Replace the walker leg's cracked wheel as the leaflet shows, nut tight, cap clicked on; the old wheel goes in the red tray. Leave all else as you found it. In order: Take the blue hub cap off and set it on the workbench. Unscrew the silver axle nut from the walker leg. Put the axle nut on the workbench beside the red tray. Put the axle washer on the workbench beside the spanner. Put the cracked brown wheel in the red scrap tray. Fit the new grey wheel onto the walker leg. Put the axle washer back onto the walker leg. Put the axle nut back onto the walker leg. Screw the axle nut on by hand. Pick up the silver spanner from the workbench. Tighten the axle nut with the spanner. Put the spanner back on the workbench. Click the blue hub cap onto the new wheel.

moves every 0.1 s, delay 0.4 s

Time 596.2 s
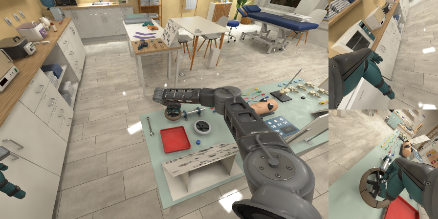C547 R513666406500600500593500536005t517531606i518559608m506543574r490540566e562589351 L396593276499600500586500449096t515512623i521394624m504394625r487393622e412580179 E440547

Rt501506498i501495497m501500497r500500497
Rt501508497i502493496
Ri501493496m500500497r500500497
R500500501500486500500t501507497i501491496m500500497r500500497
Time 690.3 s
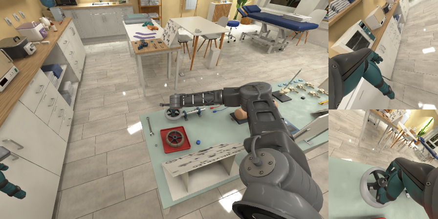C547 R513667407500600500515500599027t516518607i516576608m506544570r490541563e585581346 L396593276499600500586500449096t515512623i521394624m504394625r487393622e412580179 E440547

R500490500
R500480500
R496476493500497500500t500505500i500495500
R489479479500491500500
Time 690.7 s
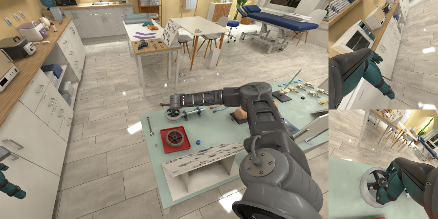C547 R513667407500600500515500599027t516517607i516577608m506543574r490540565e586581346 L396593276499600500586500449096t515512623i521394624m504394625r487393622e412580179 E440547

R482486464500486499500i501495500
R477491454500482499500t501502500i501495500
R475495450500480500500i501495500
R475498449499479500500t500498500i500499500
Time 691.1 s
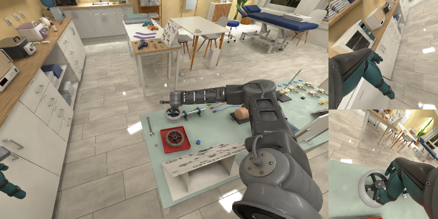C547 R512659404500600500512500599024t516520607i516574608m506544574r490540566e588576346 L396593276499600500586500449096t515512623i521394624m504394625r487393622e412580179 E440547

R476504450499480500500t500504498i501494498m500500499r500500499
R477511453499481500500t500504500i500499500m499500500r500500501
R480522458499483500500m500500501r500500501
R483532465500486501500t500504499i500496499m500500499r500501500
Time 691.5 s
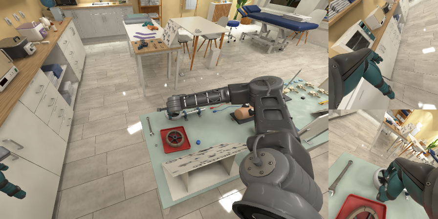C547 R503656385500600501485499599018t517523607i518568608m506544574r490540566e590573345 L396593276499600500586500449096t515512623i521394624m504394625r487393622e412580179 E440547

R485541469500488501500t501510496i502489495m501500497r500500497
R486546471500489500500t500501499i500498499m500500499r500500499
R489538478499492500500t500497501i499506502m500500502r500499501
R495519489r500500502
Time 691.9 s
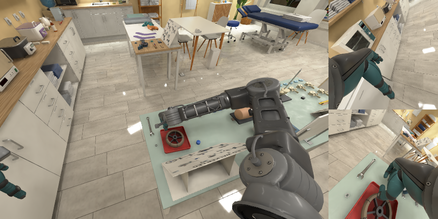C547 R494662366501600500460500592014t517526606i518566607m506543574r490540566e587580346 L396593276499600500586500449096t515512623i521394624m504394625r487393622e412580179 E440547

Rt500498502
R501500501
hold
R496506498
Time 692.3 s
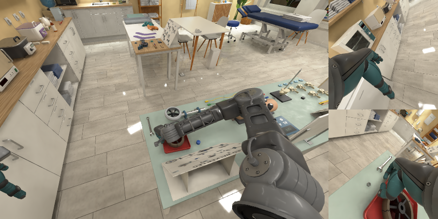C547 R488678356501600500448500585010t517528605i518565607m506543574r490540565e583590346 L396593276499600500586500449096t515512623i521394624m504394625r487393622e412580179 E440547

R489516494
R487522492
R491520494
R497515498e493509499
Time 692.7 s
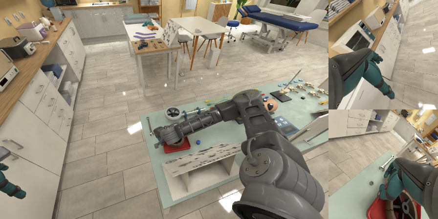C547 R488679356500600500448500585012t517527607i517567607m506543575r490540566e582591346 L396593276499600500586500449096t515512623i521394624m504394625r487393622e412580179 E440547

R499513500e495505500
R499510500
hold
hold
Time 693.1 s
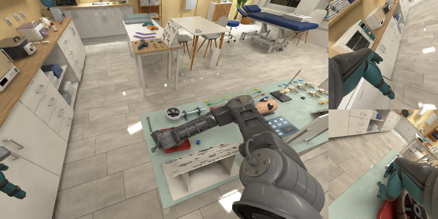C547 R484687353501600500448501585012t517527607i517567607m506543575r490540566e578598345 L396593276499600500586500449096t515512623i521394624m504394625r487393622e412580179 E440547

hold
hold
hold
R500500500
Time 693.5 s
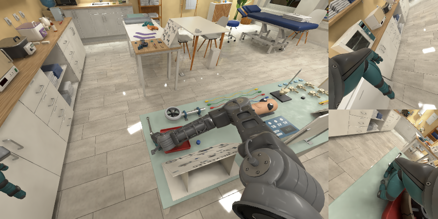C547 R484690353500600500448500585012t517527607i517567607m506543575r490540566e577599345 L396593276499600500586500449096t515512623i521394624m504394625r487393622e412580179 E440547

R500501500t500505499i500495500
hold
Rt500504500
Ri500495500
hold
Rt500502500i500495500
Rt501503500i501495500
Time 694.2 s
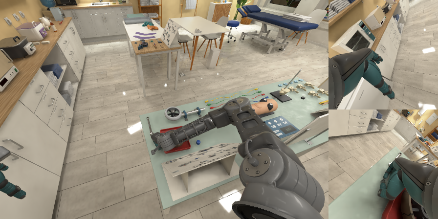C547 R484690353500600500448500585006t517532606i518563608m506543574r490540566e577599345 L396593276499600500586500449096t515512623i521394624m504394625r487393622e412580179 E440547

Rt500501500i500499500
R500501500t500500498i500498498m500500499r500500499
Rt501502497i501497497m500500497r500500497
hold
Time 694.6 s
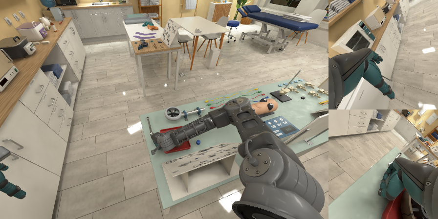C547 R484690353500600500448500585002t517533607i518558608m506543574r490540566e577599345 L396593276499600500586500449096t515512623i521394624m504394625r487393622e412580179 E440547

Rt500503499i500496499m500500497r500500497
R500501500i500496499m500500497r500500497
Rm500500497r500500497
R501502500m500500497r500500497
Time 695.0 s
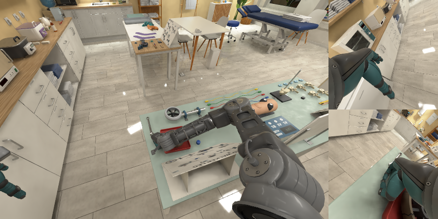C547 R484691353500600500448500585002t518534606i519558607m506543572r490540564e577600345 L396593276499600500586500449096t515512623i521394624m504394625r487393622e412580179 E440547

hold
Rm500500497r500501498
R501501500
hold
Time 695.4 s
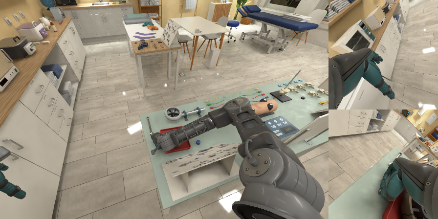C547 R484691353500600500448500585002t518534606i518558608m506544568r490540559e577600345 L396593276499600500586500449096t515512623i521394624m504394625r487393622e412580179 E440547

Rm500501499r500501499
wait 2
R500497500
R501493500
R500488500
R500484500
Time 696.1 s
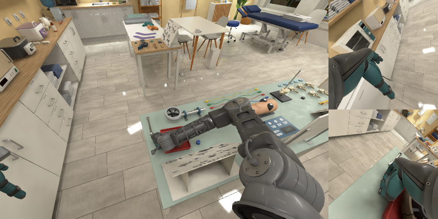C547 R484691353500600500448500585002t518534606i518558608m506544565r490542557e577600345 L396593276499600500586500449096t515512623i521394624m504394625r487393622e412580179 E440547

R500479500
R501474502500499500500
R504469509500498500500
R509466517500497500500
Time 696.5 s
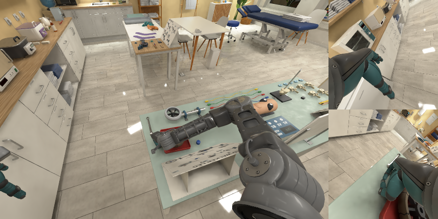C547 R484686353500600500448500585002t518534606i518558608m506544565r490542557e578597345 L396593276499600500586500449096t515512623i521394624m504394625r487393622e412580179 E440547

R513464523500496500500
R515465527500495500500
R516471531500494500500
R517477534500493500500
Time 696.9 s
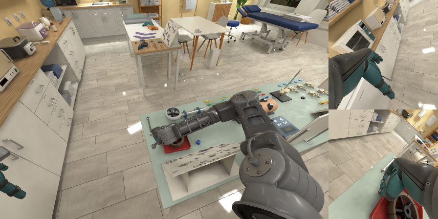C547 R486674357500600500446500584002t518534606i518558608m506545565r490542557e583588346 L396593276499600500586500449096t515512623i521394624m504394625r487393622e412580179 E440547

R520485538500493500500
R522492541499492500500
R523498543499492500500
R523500544500492501500
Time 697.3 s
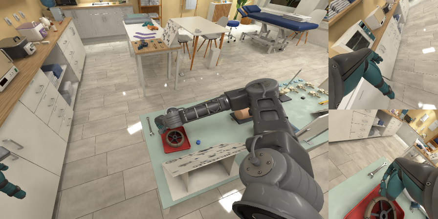C547 R493661369500600501439500579002t517534606i518558608m506545565r490542557e590574345 L396593276499600500586500449096t515512623i521394624m504394625r487393622e412580179 E440547

R523501544500492500500
R524501543500492500500t500502499i501495497
R522503541500492500500
R520505536500492500500
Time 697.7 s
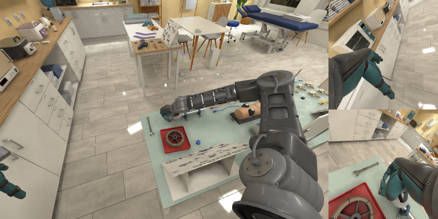C547 R502659387500600500430500572002t517534606i518558608m506545565r490542557e594566343 L396593276499600500586500449096t515512623i521394624m504394625r487393622e412580179 E440547

R512507523
R506509511501498500500
R502508503
hold
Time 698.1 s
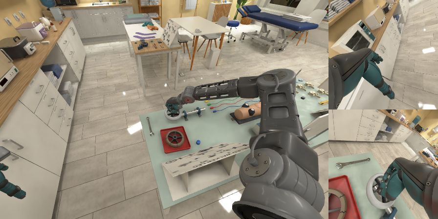C547 R511660404500600500423500563002t518533607i518557607m506544565r490542557e593567343 L396593276499600500586500449096t515512623i521394624m504394625r487393622e412580179 E440547

R500500500
hold
hold
R499501500
